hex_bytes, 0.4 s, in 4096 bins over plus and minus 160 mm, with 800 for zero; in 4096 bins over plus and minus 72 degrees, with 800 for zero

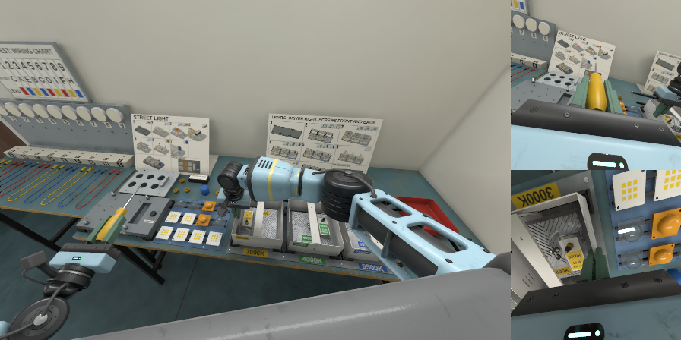R -71 571 376, 0 100 -1, -99 0 12, 2. L -387 417 254, 4 -1 100, 100 0 -4, 26. Base. Head -8 42. Camera 638, 0 67 74, 100 0 0

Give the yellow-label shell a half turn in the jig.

8057FF81C7F1801801E0D800800800800800800FEE800800800800800
